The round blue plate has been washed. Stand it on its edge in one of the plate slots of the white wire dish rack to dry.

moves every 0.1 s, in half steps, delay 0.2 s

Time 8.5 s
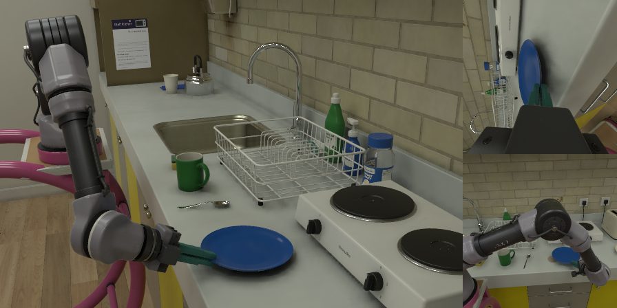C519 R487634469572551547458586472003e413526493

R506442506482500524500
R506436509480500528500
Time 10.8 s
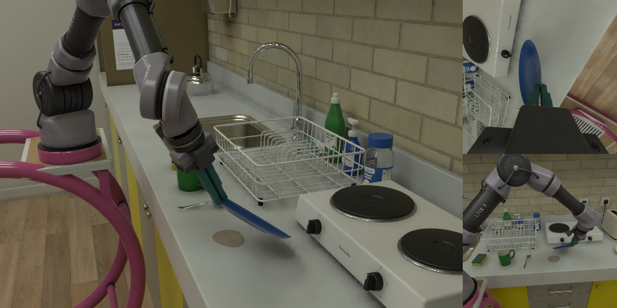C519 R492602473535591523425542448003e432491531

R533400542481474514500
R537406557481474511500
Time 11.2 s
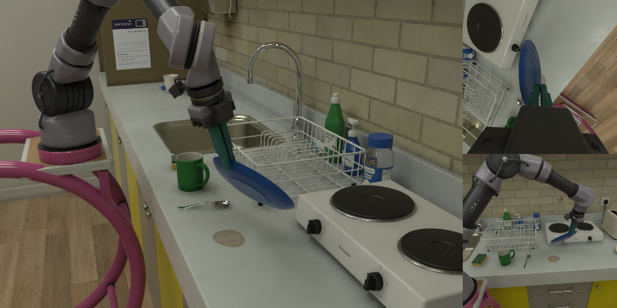C519 R497584478521596517432527432003e434484542

R542432583481474507500
R543440589482474505500
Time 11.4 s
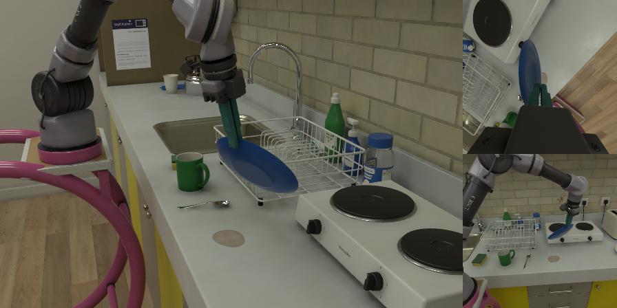C519 R501575484516598512437520425003e434481549

R544446592482476505500
R543454596482476505500
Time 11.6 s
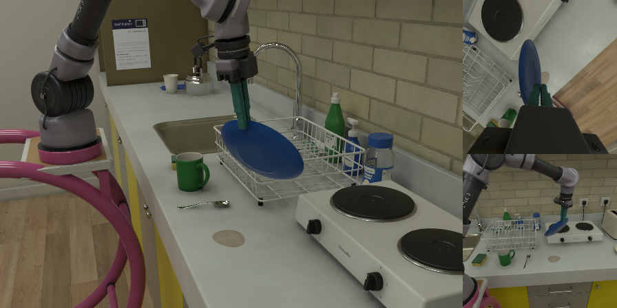C519 R506569493511599506444512418003e434478556

R543458601483476504500
R542464602485476502500
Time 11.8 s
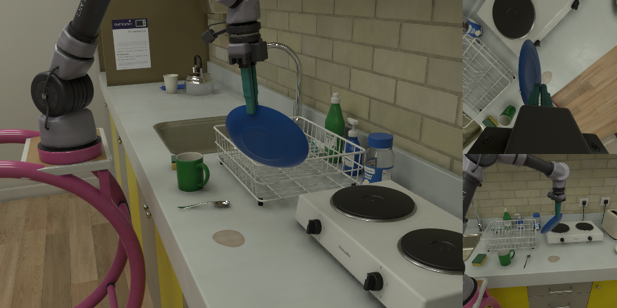C519 R511563502509600501451505413003e433476563

R542468602484476499500
R540474604484476499500
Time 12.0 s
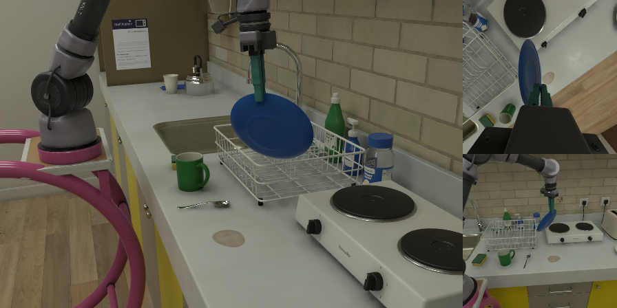C519 R515560512507600495459498409003e433474569

R539480606486476500500
R540486608486476500500
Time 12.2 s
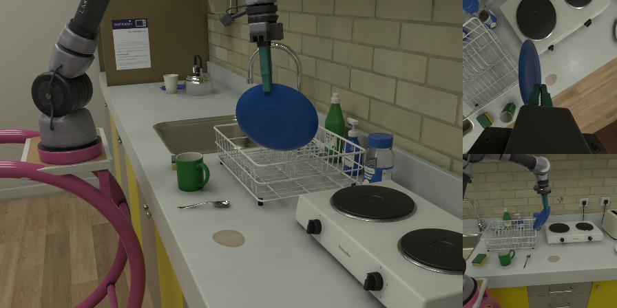C519 R520557522507599489467492406003e432472574

R540488608485476498500
R539492610486476496500
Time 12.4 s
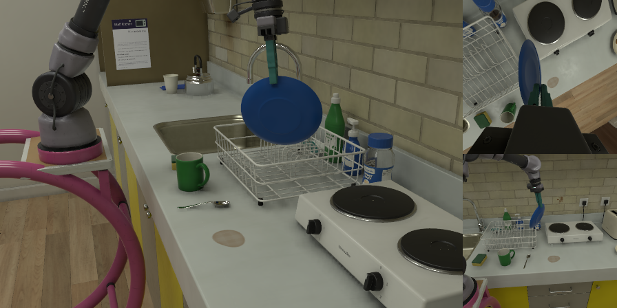C519 R524555533508598484475487404003e431471580

R537496609486474496500
R537502609486474496500
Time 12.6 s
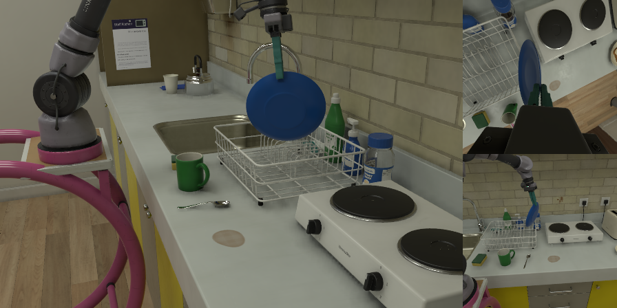C519 R529554544510597479483481403003e431471584

R537506609487474494500
R536512608487472494500
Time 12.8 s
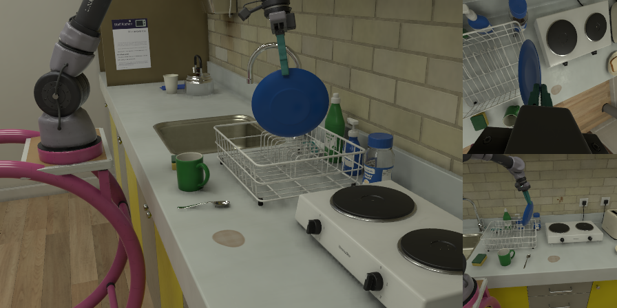C519 R533554555513596475492476403003e432471589

R532516606488472492500
R528520594490474494500
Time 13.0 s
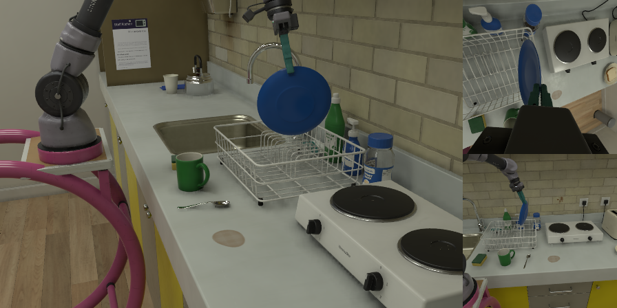C519 R537555566517594472500471404003e432472593

R523518576494476494500
R516514553496482495500
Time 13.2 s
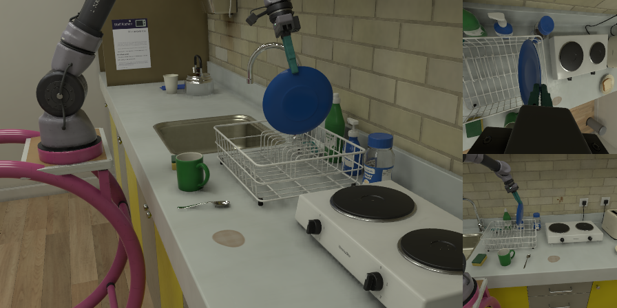C519 R541558577522593470509467406003e433472597

R510510537498488496500
R503504518
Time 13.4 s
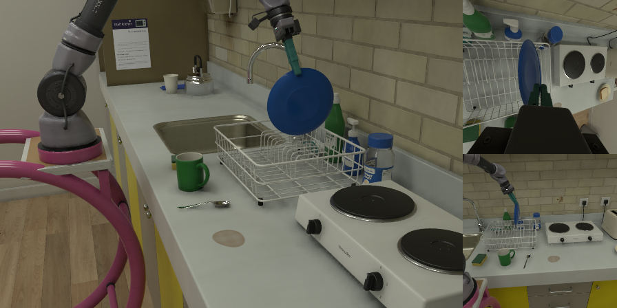C519 R544560585527591469516464408003e434473600

hold
R497494501
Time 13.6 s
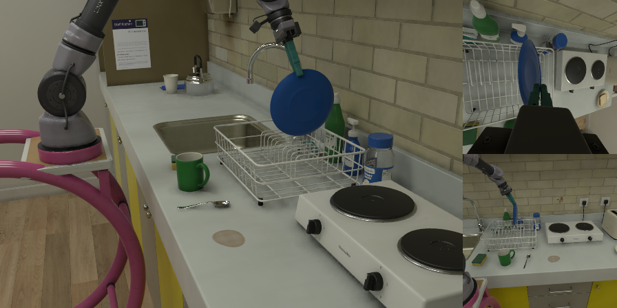C519 R546562589529591470520463409003e434474602

hold
R497496501498498499500
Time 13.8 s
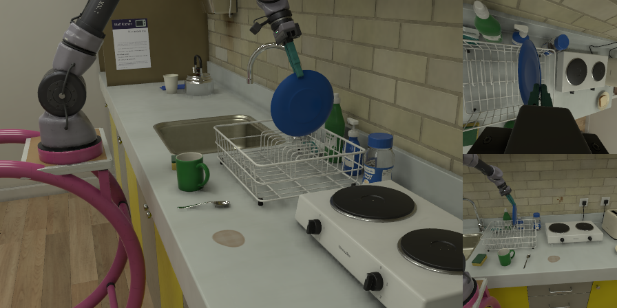C519 R546562589529591470521463409003e435474602

R497502501
R496512502
R498526503
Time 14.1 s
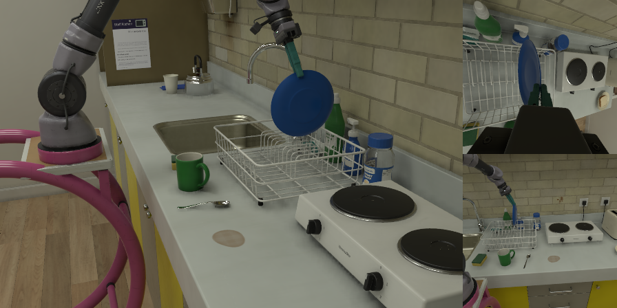C519 R546562589530591470521463410003e435474602

R497536505498500499500
R496542510
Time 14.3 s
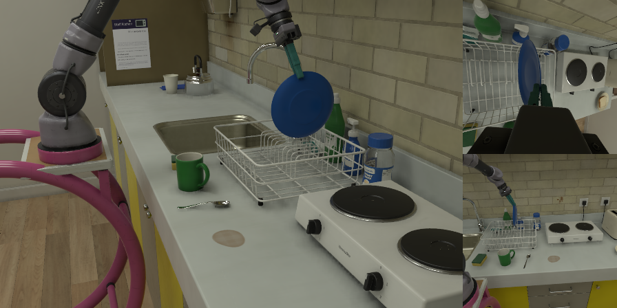C519 R546564589530590469522462410003e435474602

R492544512
R492546512
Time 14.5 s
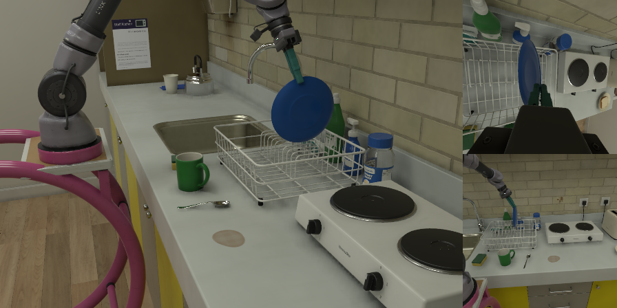C519 R546568590530590469522462410003e436475603

R492544512
R494542510
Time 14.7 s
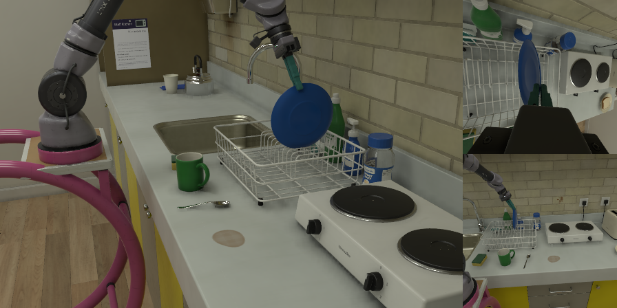C519 R546573591530590469522462410003e438476604

R496536507
R496530502502500501500
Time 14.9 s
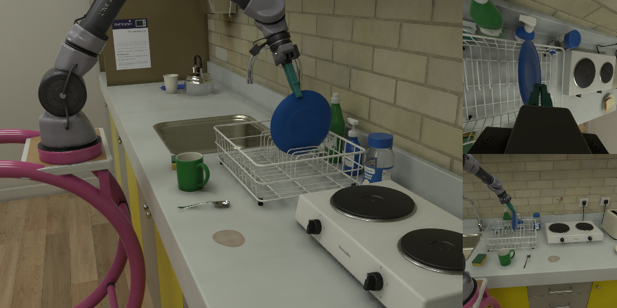C519 R545578592530590469522462410003e439477605

R497522501503500502500
R498518496506500502500
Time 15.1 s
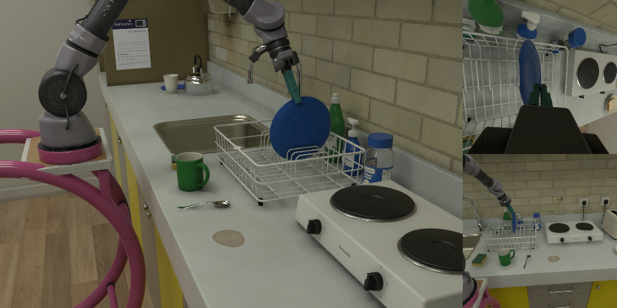C519 R545583592530590469522462410003e441478606

R499516494506500502500
R501508491504500500500
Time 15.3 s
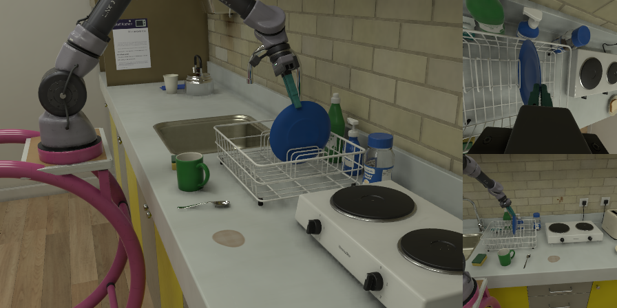C519 R545586592529591470522463410003e442479606

R500500496504500500500
hold
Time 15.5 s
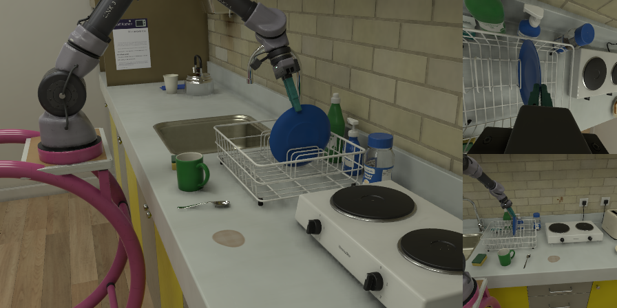C519 R545588592528592472522465409003e443480604

hold
R497496501
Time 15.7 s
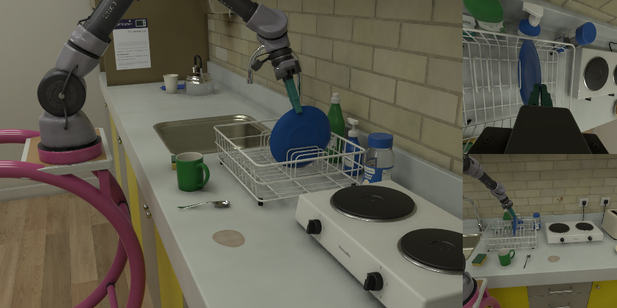C519 R546588591528592473522467408003e444480603

hold
R498498499500500500540
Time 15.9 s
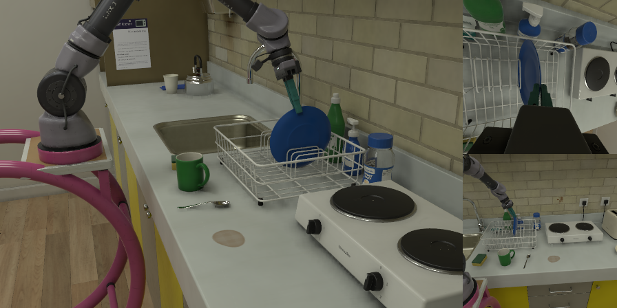C519 R546588591528592474522467408003e444480603

R497498501500500500540
R497498501500500500540
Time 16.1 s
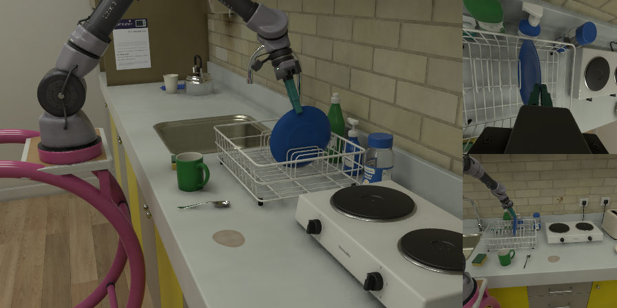C519 R546588591528592474522467408003e444480603

R497498501501500498540
R497498501501500498524
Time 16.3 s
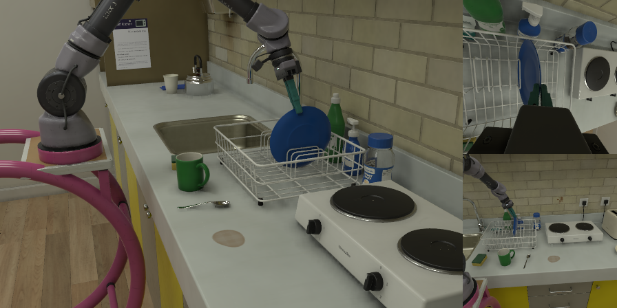C519 R546589591528593474522468408006e444480603

R497496501
hold
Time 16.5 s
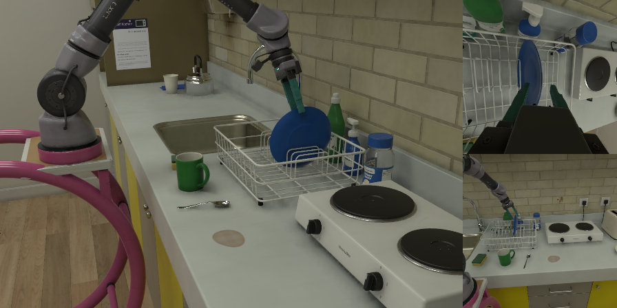C519 R546589591528593474522468408043e444480603

R495488504
R490478505
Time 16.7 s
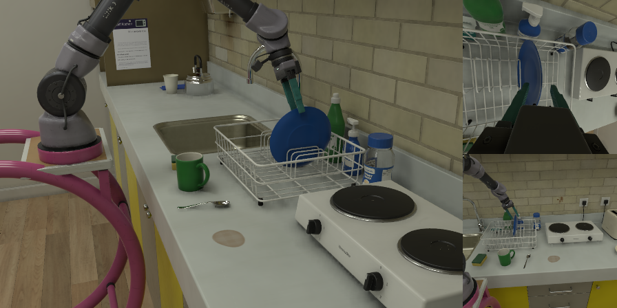C519 R546589591528593475522468408045e444480602

R483462508
R476450511
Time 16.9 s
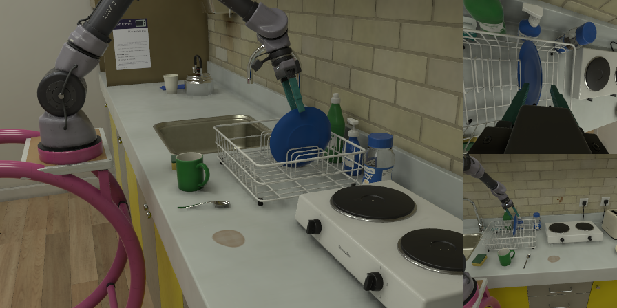C519 R545587591528593475522468408045e444480602

R467434515
R457424515
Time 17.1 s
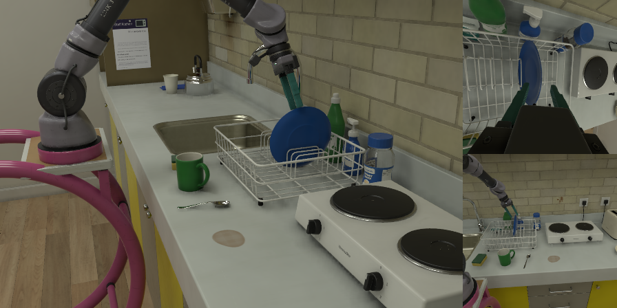C519 R544584592528593475522468408045e441478602

R449422513
R450428511499500502500
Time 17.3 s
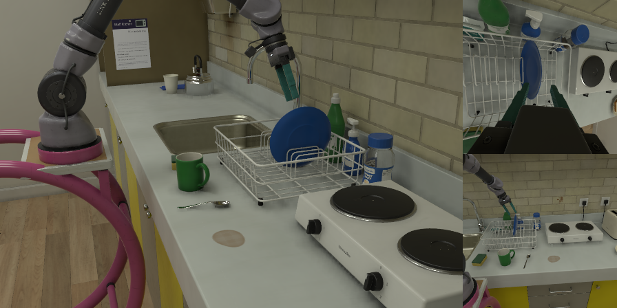C519 R540577593528592475522468408045e437475602

R460446508
R471466505
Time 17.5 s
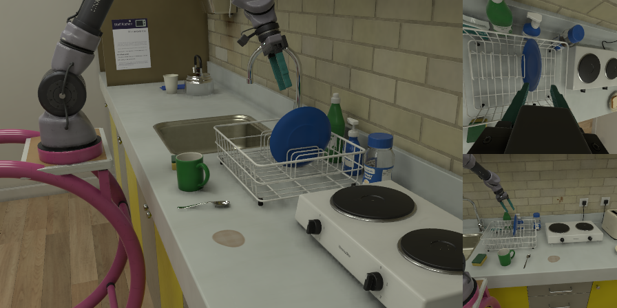C519 R537571594528592475522468408045e430471602

R485482502
hold
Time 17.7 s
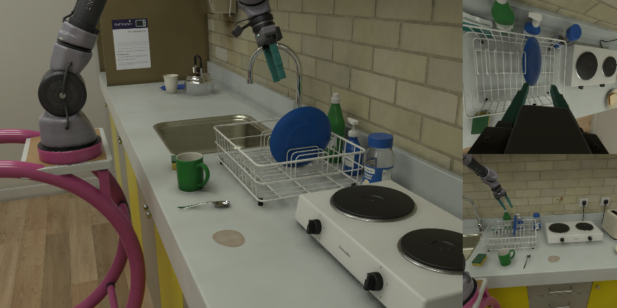C519 R532564595528592474522468408045e425469601

hold
hold
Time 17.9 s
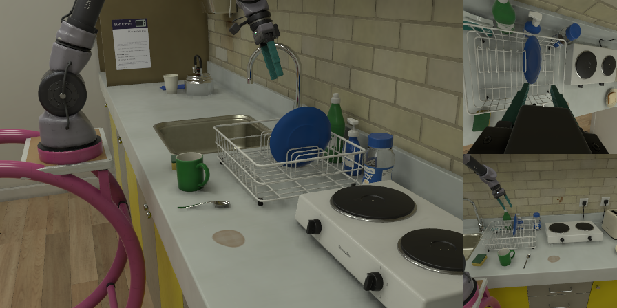C519 R531563595528593474522468408045e423468600

hold
hold
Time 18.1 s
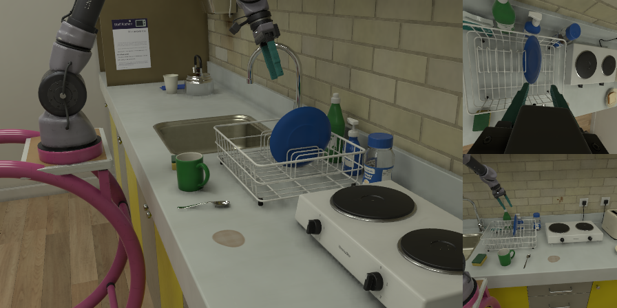C519 R531563595528593474522468408045e423468600

hold
hold
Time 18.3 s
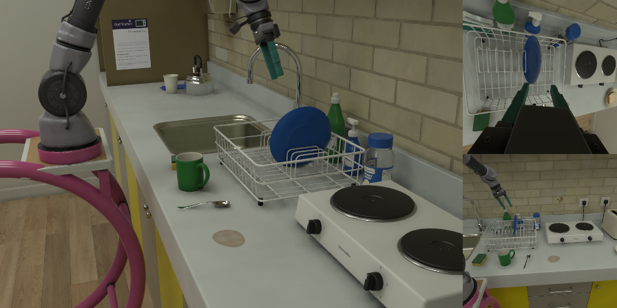C519 R531563595528593474522468408045e423468601

hold
hold
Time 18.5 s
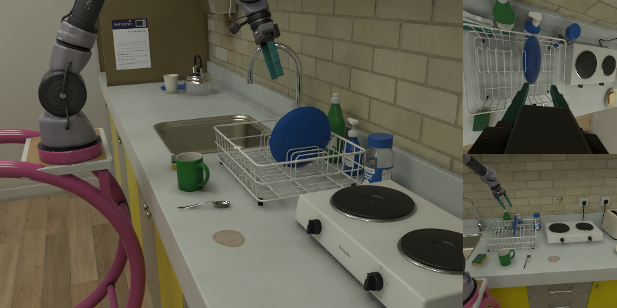C519 R531563595528593474522468408045e423468601

hold
hold
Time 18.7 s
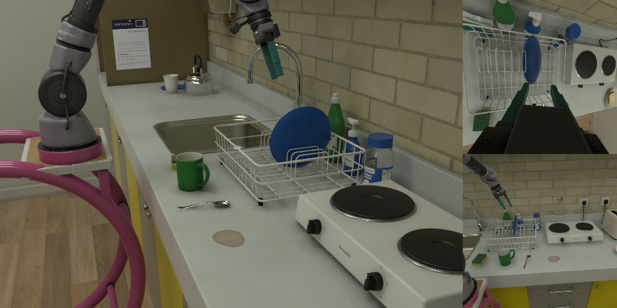C519 R531563595528593474522468408045e423468601

done
